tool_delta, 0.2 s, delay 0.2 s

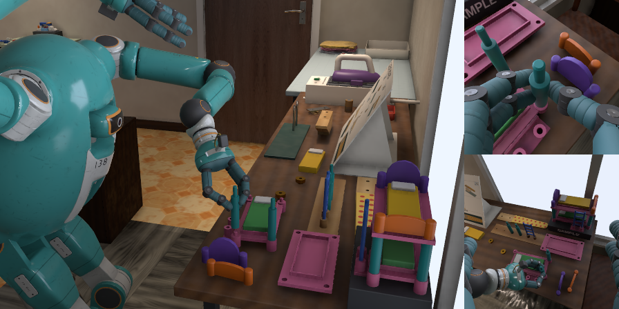R -94 115 898, 85 50 13, 11 8 -99, 126, tips 0 -75 146, 12 74 147, -12 74 147. L -1 496 954, 37 65 -66, -89 5 -46, 9, tips 0 13 144, 12 -13 146, -12 -13 146. Base. Camera 599, 0 37 93, 100 1 0

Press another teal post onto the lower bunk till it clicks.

L493501507501500499491t500464476i500531482m500531482 B500500500
